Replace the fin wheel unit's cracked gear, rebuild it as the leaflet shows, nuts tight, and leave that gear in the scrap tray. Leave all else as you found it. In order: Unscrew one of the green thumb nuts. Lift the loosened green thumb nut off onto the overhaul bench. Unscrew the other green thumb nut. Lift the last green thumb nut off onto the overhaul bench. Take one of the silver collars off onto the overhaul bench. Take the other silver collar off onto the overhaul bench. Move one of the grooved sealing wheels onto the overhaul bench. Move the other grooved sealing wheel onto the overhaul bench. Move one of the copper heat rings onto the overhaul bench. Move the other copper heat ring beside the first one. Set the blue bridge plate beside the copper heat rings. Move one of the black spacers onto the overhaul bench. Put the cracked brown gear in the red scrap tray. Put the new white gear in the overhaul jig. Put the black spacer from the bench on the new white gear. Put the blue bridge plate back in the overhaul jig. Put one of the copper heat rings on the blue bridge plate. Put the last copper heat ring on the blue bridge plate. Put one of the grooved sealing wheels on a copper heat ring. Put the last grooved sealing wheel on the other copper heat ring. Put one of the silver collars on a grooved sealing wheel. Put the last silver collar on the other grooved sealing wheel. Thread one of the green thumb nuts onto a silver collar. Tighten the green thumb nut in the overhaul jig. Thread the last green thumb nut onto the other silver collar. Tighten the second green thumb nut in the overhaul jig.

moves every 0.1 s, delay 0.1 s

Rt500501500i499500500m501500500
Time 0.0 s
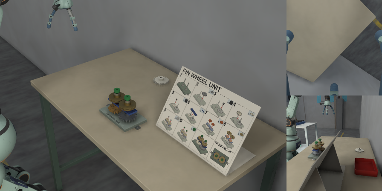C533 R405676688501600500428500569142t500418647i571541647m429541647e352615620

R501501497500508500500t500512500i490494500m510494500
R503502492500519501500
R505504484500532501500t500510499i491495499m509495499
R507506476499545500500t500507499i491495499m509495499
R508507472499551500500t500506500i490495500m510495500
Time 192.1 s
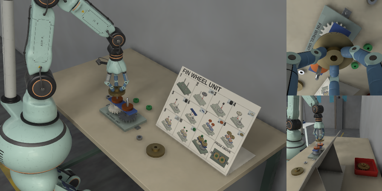C533 R473727617500600500578500562028t500477646i519510646m482510646e410609595

R499517500
R499512500
R500505500i480491489m518488489
R500500500
hold
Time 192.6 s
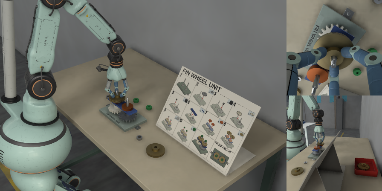C533 R473735617500600500578500562028t500477646i519510646m482510646e415610597

hold
R500500500500499500500t500508497i490495495m510494495
Rt500501500i500499500m501500500
Rt500498500i502501500m498501500
R500498500500501500500t500496500i503502500m497502500
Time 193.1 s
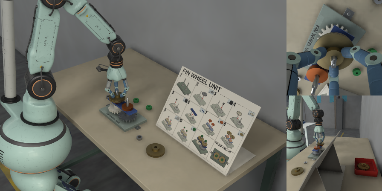C533 R473735617500600500578500563029t500476646i519511646m481511646e415610597

R500489500t500494500i506504500m493504500
R500478500t500494500
R500472499t500497500
R500472495
R503479481
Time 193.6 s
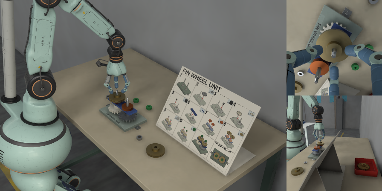C533 R473726617500600500578500562044t500469646i526515647m474515647e410609595

R506488464
R512498450
R516505441
R521511439500500500500
R525514441
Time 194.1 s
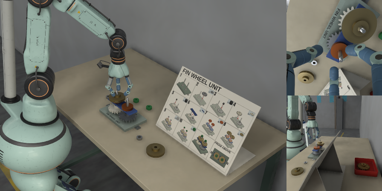C533 R477721596500600500578500562045t500469646i526515647m473515647e407609594

R530517443
R533519446
R537521449
R540523452
R543526457
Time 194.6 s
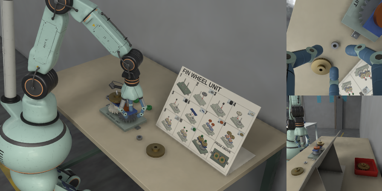C533 R493730567500600501578500562045t500469646i526515647m473515647e429614587

R544528461
R539529469
R532529477
R520526486
R509521495
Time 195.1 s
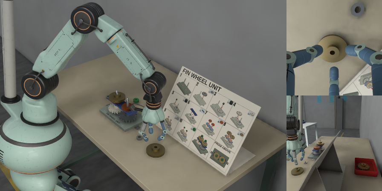C533 R514744547499600501578500562045t500469646i526515647m473515647e453628575

R502512500
R500504501
hold
hold
R501508499t500504500i496497500m505498500
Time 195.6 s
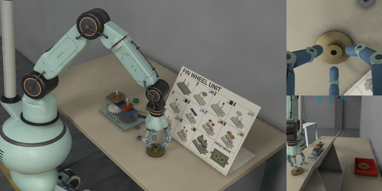C533 R517750546500600500578500562045t500469646i526515647m473515647e457632574

R501516499
R500516499t500504500i496497500m505498500
R500511500t500504500i495498500m505497500
Rt500504500i495498500m504497500
Rt500504500i495498500m504498500
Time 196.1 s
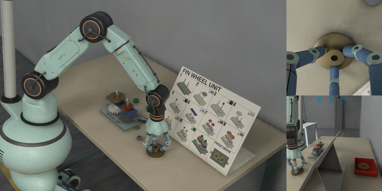C533 R517755546500600500578500562034t500474646i522512647m479513646e459634573

Rt500499500i499500500m502499500
Rt500506498i493496497m508496497
Rt500512495i485491492m515492492
Rt500517493i479488489m520488489
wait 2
R500496500i481488490m519489490
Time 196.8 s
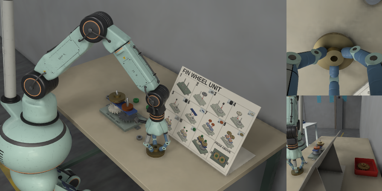C533 R517755546500600500578500562028t500477646i519511646m481511646e459634573

R498488500
R489474503
R478463508
R465458515
R456460522
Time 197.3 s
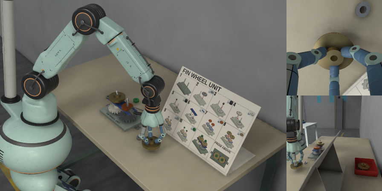C533 R510744548501600500578500562028t500477646i519510646m482511646e452628575

R454465530
R456469537
R463472545
R470474552
R480477557
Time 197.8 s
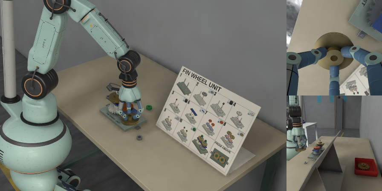C533 R488727568501600499578500562028t500477646i520510646m482511646e425612588

R489480560
R497485557i479490489m517488490
R503491550
R505497537
R505501524
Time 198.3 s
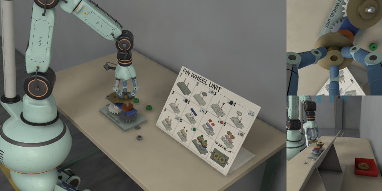C533 R484720596501600499578500562028t500477646i519510646m482511646e412609594

R503501511
hold
hold
hold
R501504501
